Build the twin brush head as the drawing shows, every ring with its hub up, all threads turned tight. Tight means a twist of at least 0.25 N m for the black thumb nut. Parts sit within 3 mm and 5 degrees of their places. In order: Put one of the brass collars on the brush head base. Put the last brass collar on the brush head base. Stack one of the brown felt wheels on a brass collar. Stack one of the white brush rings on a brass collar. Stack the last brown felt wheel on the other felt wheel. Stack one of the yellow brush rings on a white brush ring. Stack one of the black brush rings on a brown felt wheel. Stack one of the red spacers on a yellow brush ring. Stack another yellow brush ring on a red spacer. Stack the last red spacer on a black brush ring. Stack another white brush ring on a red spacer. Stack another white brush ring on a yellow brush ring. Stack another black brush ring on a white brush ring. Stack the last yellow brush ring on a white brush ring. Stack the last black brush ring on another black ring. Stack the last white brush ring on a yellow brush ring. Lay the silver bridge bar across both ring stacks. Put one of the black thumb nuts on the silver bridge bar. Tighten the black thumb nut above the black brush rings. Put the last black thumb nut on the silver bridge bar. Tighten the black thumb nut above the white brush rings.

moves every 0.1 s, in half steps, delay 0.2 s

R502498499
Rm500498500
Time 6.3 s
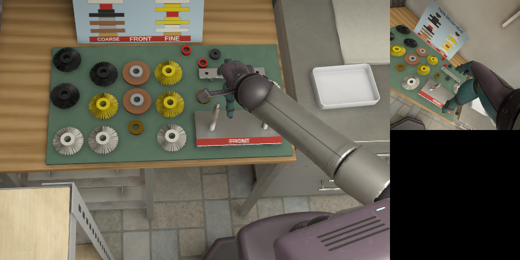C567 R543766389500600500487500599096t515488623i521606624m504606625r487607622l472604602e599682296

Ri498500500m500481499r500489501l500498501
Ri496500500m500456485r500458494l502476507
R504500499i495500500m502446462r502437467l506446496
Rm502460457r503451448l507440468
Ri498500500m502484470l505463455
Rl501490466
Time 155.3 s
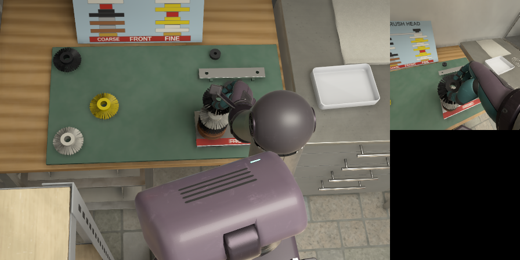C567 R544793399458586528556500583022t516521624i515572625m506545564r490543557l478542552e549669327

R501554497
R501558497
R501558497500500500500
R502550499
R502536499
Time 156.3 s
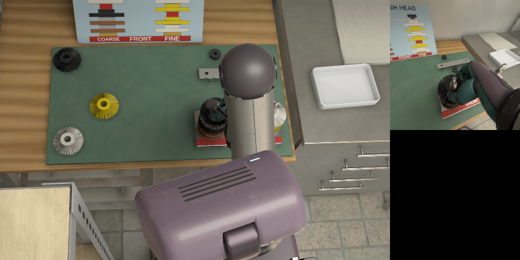C567 R544812399459587528556500583023t516521624i515572625m506545564r490543557l478542552e540683356

R501498497t500495500i500505500
Rt500493500i500507500m500499505r500500503l501498503
Rt500495500i500505500m500500506r500500504l500499503
Ri500502500m500500506r500499503l501498505
Rm500500505r500497504l500500503
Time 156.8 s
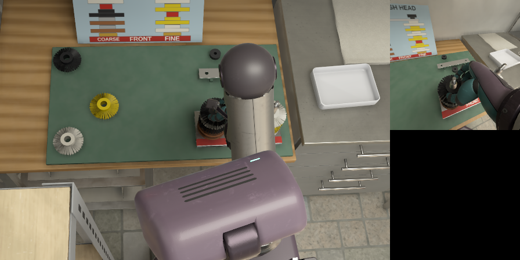C567 R544812399459587528556500583031t516516624i515578626m506544565r490543557l478541552e540683356

R501490497m500499504r500498505l500500502
R501476497m500499503l500500502
R501454497r500500502
R503430497t500501500r500500501
R488420502500496500500r500500501l501500501
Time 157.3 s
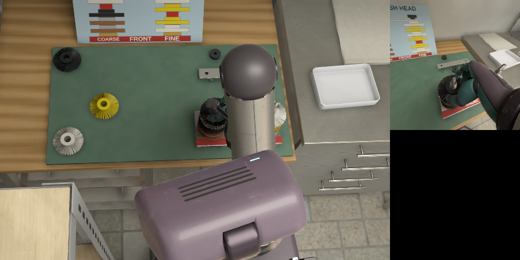C567 R544811399459587528556500583034t515513624i515580626m506543573r490540565l478540557e540681354

R458426508500490500500
R425454515500482500500l500499501
R400490524500476500500l500499501
R386520527500472500500
R381538529500472500500
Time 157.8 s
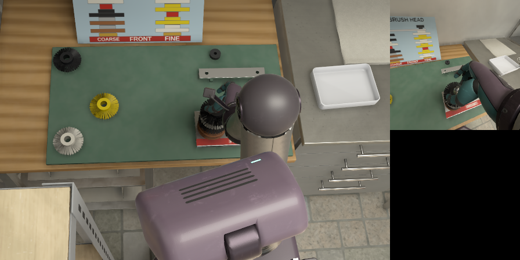C567 R538797400457587526552500585033t516514624i515580626m506543574r490540566l479540559e545671333

R380546527500472500500
R381550524500472500500
R383552524500472500500e436548558
R383552524501472502500e437552556
R384552525501472502500e440554553
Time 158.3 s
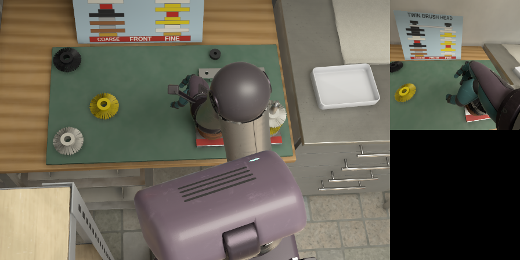C567 R513804406454587517534500594033t516514624i515580626m506543574r490540566l479539560e534677344

R384552525501472502500e445556549
R386552525500472500500e449558547
R387554522500472500500e450562545
R388558524500472500500e452566546
R390562523501474502500e454572545
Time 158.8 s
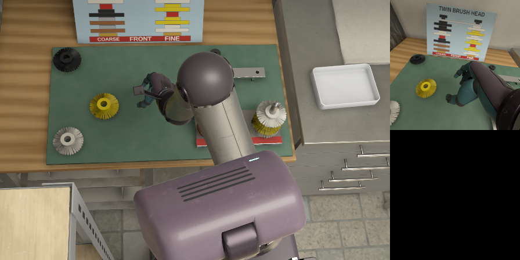C567 R485817412451587506512500599033t516514624i515580626m506543574r490540566l479539560e519691357

R400562522501476502500
R415562517501480502500
R439554513500484500500
R462542507500490500500
R482528504
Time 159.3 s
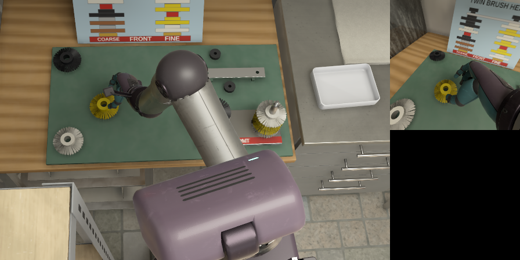C567 R465829417450587497495500600033t516514624i515580626m506543574r490540566l479539560e512704364

R494516500
hold
hold
hold
R504510499
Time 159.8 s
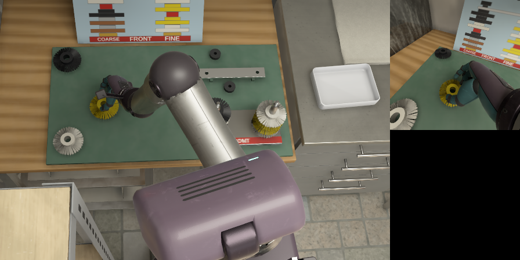C567 R459836418451587495491501600033t516514624i515580626m506543574r490540566l479539560e509710368

R504522499
R504536499
R504542499503498501500
R504540499
R504532499
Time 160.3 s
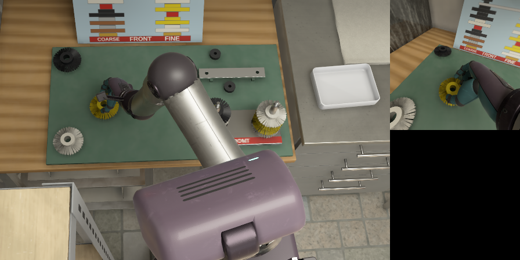C567 R459840418451587495491501600033t516514624i515580626m506543574r490540566l479539560e509713369

hold
hold
Rt499500500
Rt498500500
hold
hold
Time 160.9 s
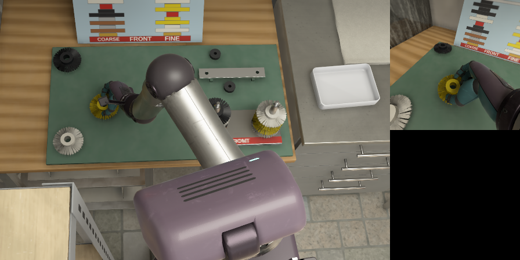C567 R460844418450587495490499599033t516514624i515579626m506543574r490540566l479539560e508718371

Rt499512500i500488500
hold
Rt499512500i500488500
Rt499500499i500498499
Rt499507498i501492498m500500499r500500499l500500499
Rt499514497i501485496m500500497r500500497l501500497
R503504497t500519496i502482495
Rm500500497r500500497l501501497
R503496497i502483496m500500497r500500497l501501497
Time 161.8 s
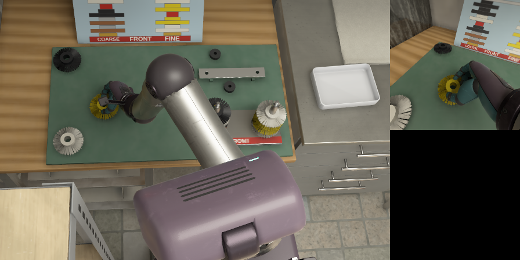C567 R459844418450586495490499599023t517520624i516571625m507543573r490540565l479539559e508718371

R503480497m500500497r500500497
R503454497500502500500m500500497r500500497l500500498
R506424498t500512498i501488498m500500497r500500497l500500498
R509398497500502500500t500507499i501492499m500500497l500500498
R516380497500504500500m500500497r500501498l500501498e535404450
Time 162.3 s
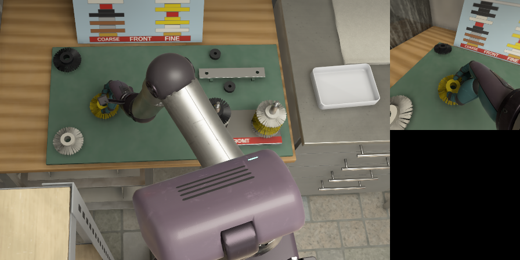C567 R460842418450587495490500600022t516520624i515570625m507543568r490540560l479540554e508716370

R524368496500506500500t500508499m500501498e544398438
R536366494500508500500r500501499l500501499e550398432
R548370492500512500500m500501499r499501499
R564378488500514500500r499502499
R580392487500520500500t501510498i501490498
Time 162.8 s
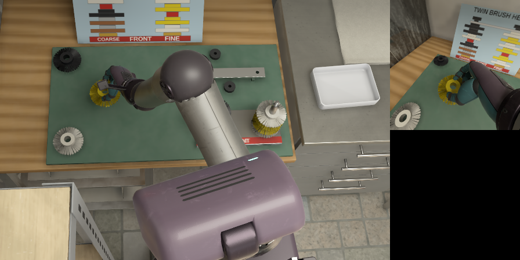C567 R463818418450587497494499600023t516520624i515571626m507544564r490541557l479541552e516696359

R600408484500524500500t501512498i501489497
R614432482498528501500t501514498i501487497l500501500
R626454479498532501500t501515497i501485496r500501499
R634474479500534500500t501517496i502484496
R636484478500536500500t501518496i502483496
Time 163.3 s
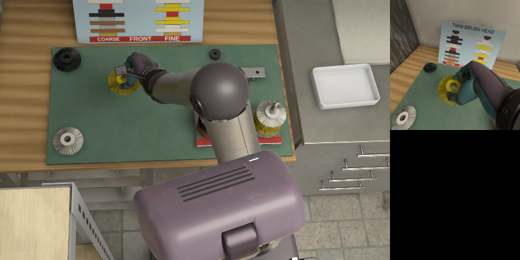C567 R480796415450587505509499600023t516520624i515570625m507545563r490542556l478542551e528679343

R638488477500536500500i503483496
R639490479500536500500
R639490479499536498500
R639492479499536498500
R636492478500534500500
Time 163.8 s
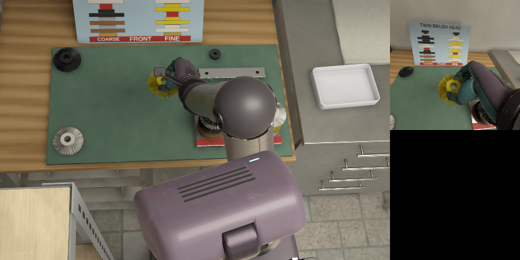C567 R509792411453586517534500594022t516521624i515570625m507545563r490543556l478542551e537672333

R638492477500536500500
R636490478500536500500t501515497i502485496m500500499
R636490478500536500500t500513498i501487497e524492477
R636492478500534500500t501515497i502485496
R637492480499534498500t501517496i502484496
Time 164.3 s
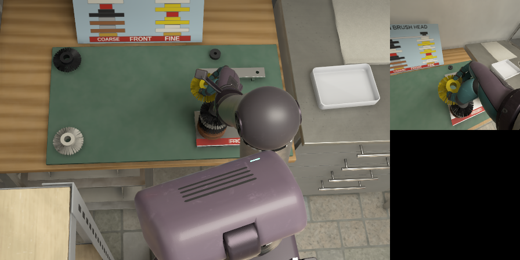C567 R538790408459586529557500582022t516521624i515570625m507545563r490543556l478542551e545669327

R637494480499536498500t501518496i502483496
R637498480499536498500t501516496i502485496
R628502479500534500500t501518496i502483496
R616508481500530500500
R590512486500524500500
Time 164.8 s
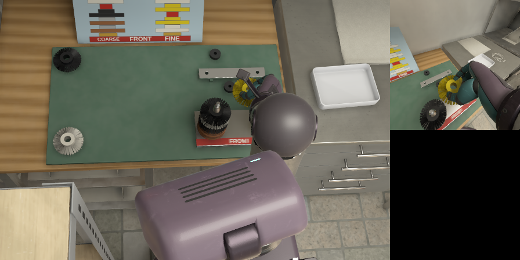C567 R567788404468587538576500565022t516520624i515570625m507545562r490543556l478542551e550668325

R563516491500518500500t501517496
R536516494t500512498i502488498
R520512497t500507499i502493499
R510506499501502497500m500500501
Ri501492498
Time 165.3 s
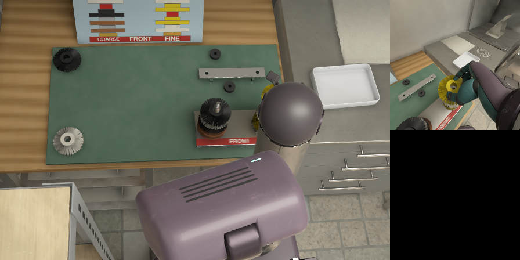C567 R585791401474587543586500551022t516521624i514570625m507545562r490543556l478542551e553669330

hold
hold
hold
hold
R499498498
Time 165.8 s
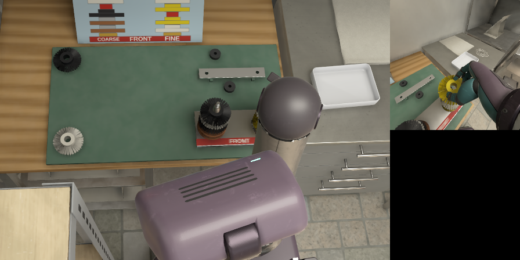C567 R586792401475587543586499551023t516520624i515570625m507545563r490543556l478542551e553670332

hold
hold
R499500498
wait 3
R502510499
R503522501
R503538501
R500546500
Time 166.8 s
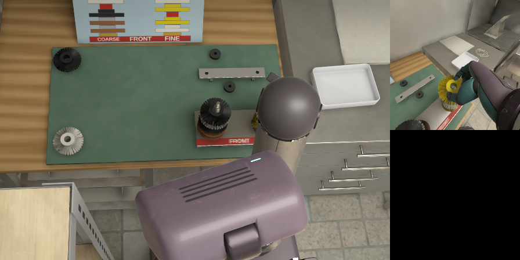C567 R586792401475587543586499551023t516520624i515570625m507545563r490543556l478542551e553670333

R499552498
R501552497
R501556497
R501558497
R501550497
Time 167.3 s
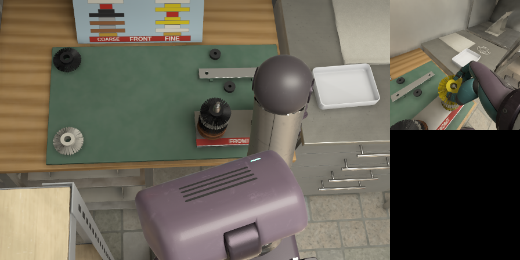C567 R586802401475587543586499551023t516520624i515570625m507545563r490543556l478542551e553676347

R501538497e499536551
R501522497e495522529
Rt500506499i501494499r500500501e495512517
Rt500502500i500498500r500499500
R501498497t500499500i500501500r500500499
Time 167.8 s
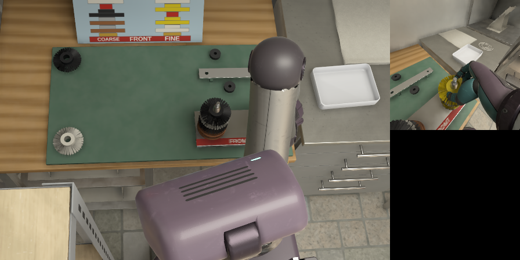C567 R586812402475587543586499551023t516520624i515571625m507545563r490543556l478542551e553684361

Rt500497500i500503500r500500499
Rt500495500i500505500
Rt499493500i500508500m500499505r500500503l500498503
Rt499497500i500506500m500500506r500499504l500499503
Rm500500506r500498507l500499504
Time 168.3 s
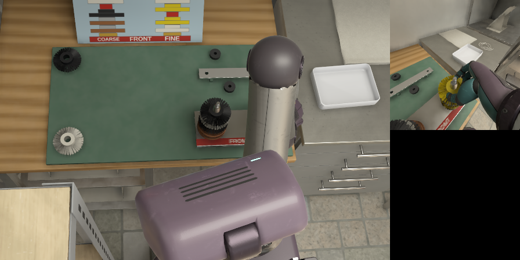C567 R586812401475587543586499551028t516517625i515574625m507545563r490543556l478542551e553685361

Rm500500506r500499504
R499490498r500501503l501498504
R499476498r500500502
R501450497m500500501r500500502l501499503
R501426497
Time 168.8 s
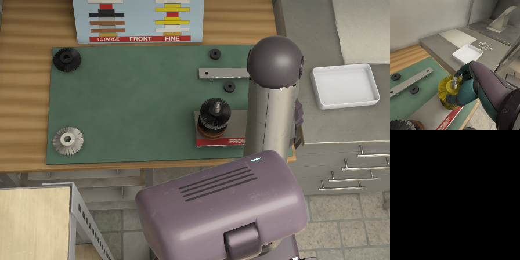C567 R586811402475587543586499551034t515514625i515580625m507544573r490542563l478539557e553683359

R484414503500496500500m500500501r500499501
R452422514500490500500r500499501
R419448528498484501500
R393480539498478501500r500500501
R380506544500476500500
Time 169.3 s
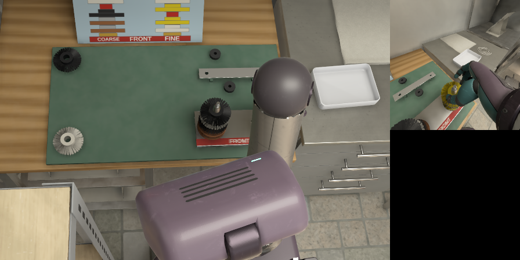C567 R583798402474587543585499552034t515514625i515580625m507544574r490541565l479539559e551673341

R376522545501474502500
R376530545501474502500
R376534545501474502500e439530542
R376534545500474500500
R375534543500474500500
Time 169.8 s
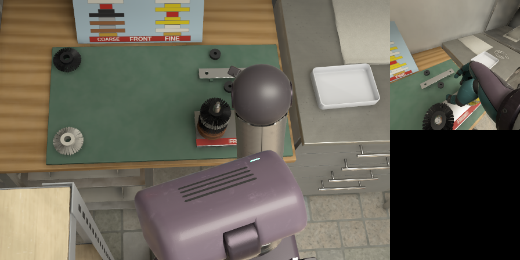C567 R559798412467587537575500566034t515514625i515580625m507544574r490540566l479539559e542674341

R377534543500474500500
R377534543501474502500
R377534543501474502500
R377534543501474502500
R377534543500474500500
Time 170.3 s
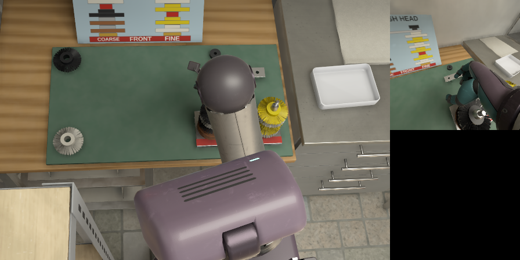C567 R532806421461587530561500579034t515514625i515580625m507544574r490540566l479539559e529682349

R378534544500474500500
R378534544500474500500
R378534544501474502500
R378534544501474502500
R378534544501474502500
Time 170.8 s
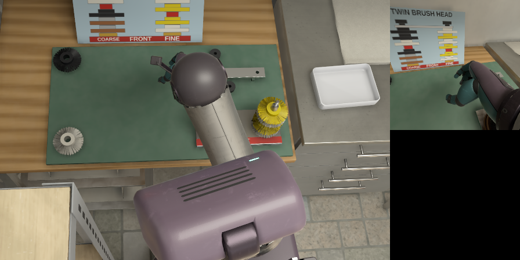C567 R505813431456587522545500589034t515514625i515580625m507544574r490540566l479539559e519691355

R378534544500476500500
R378534544500476500500
R378532544502474499500
R378532544503474501500
R378532544501474502500
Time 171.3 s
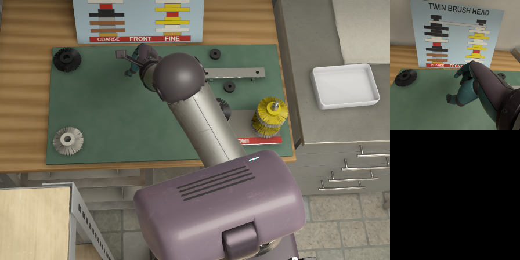C567 R478821441452587513528501596034t515514625i515580625m507544574r490540566l479539559e510703362

R378532544501476502500
R378532544501476502500
R378532544501474502500
R384532543500476500500
R395528539500478500500
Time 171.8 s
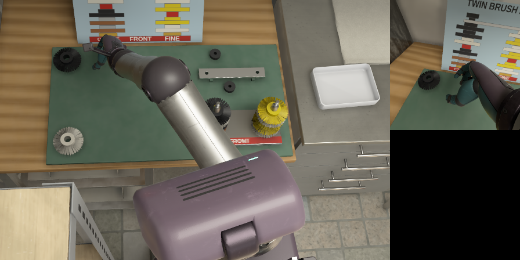C567 R451829451450587504509501600034t515514625i515580625m507544574r490540566l479539559e505719370

R418522531503482501500
R442514522503488501500
R467506514
R484500508501496502500
R494498502
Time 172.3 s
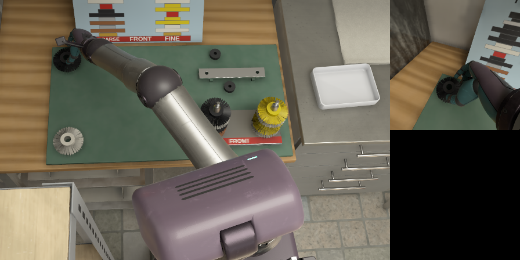C567 R430835458451587496494501600034t515514625i515580625m507544574r490540566l479539559e503738375

R500498500
R501500497500500500500
hold
hold
hold
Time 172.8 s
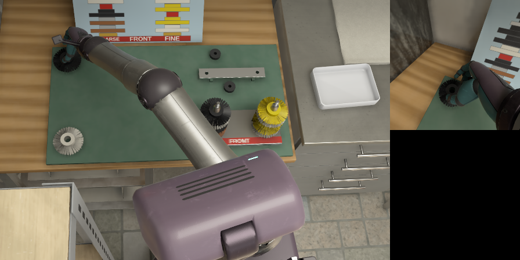C567 R427835459450587496492500600034t515514625i515580625m507544574r490540566l479539559e503742376

hold
hold
R504496499
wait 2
R503506497
R505518496
R505534496
R504540499
R504538499
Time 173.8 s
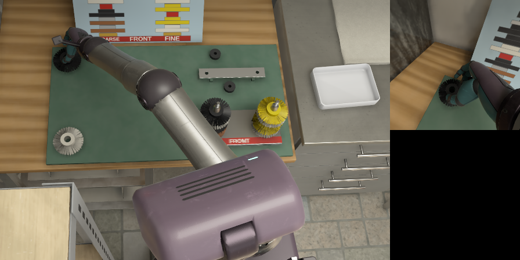C567 R428837459450587496492500600034t515514625i515580625m507544574r490540566l479539559e503743376

R503530497
R503516497
hold
hold
hold
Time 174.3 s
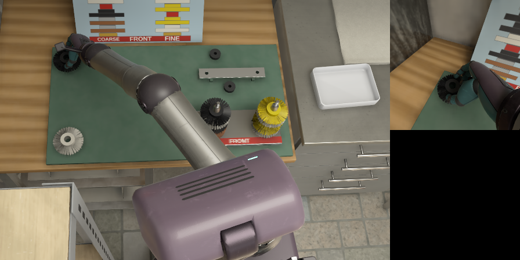C567 R428844459450587496492500600034t515514625i515580625m507544574r490540566l479539559e502749377

hold
Rt500512500i501488500
Ri500488500
Rt499512500i500489500
Rt500503499i501495499m500500499r500500499
Rt501509497i502489497m500500497r500500497l500500498
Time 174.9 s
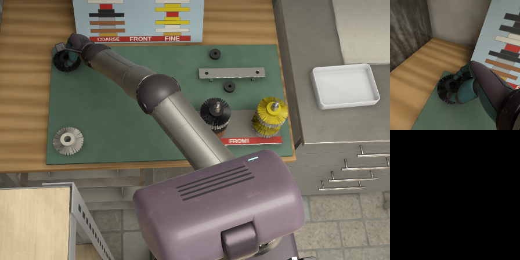C567 R428844459450587496492500600024t516521625i515573626m507544574r490540566l479539559e502749377

Rt501515496i502483495l501500497
R505492496m500500497r500500497
R510478492500502500500t500517496i501483496m500500497r500500497l501501497
R526458485501504502500t500515497i501486497m500500497r500500497
R547438475501508502500t500509499i501491499m500500497r500500497l500500498
R574430462500512500500t500507499i502493499m500500497r500500497l500500498
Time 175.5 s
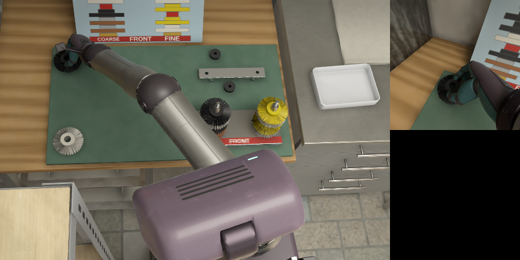C567 R429843459450587496493500600022t516521624i515572625m507544569r490540562l479540555e502745376

R594428453500516500500t500508499i502492499m500500497l500500498
R607430444500518500500t500511498i501490498m500500497r500501498l500501498
R614434439500518500500t500513498i501488498m500500497
R616438439499518498500t500514497i501486497m500501498r500501498l500501499e523392452
R618440438499518498500t501516497i502484497r499501499l500501499e525400449
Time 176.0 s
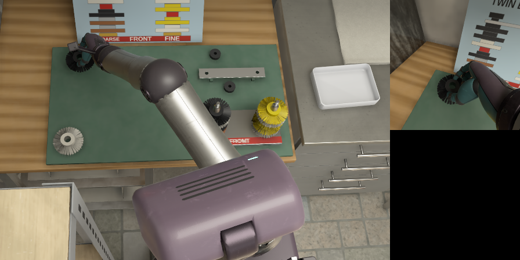C567 R443830451450586501501500600023t516521624i515572625m507544565r490541558l479540553e505723372

R618442438500520500500t501517496i502483496r499501499
R620442437500520500500r499501499
R620442437500520500500r500501499
R618442438499518498500
R618444438497518499500
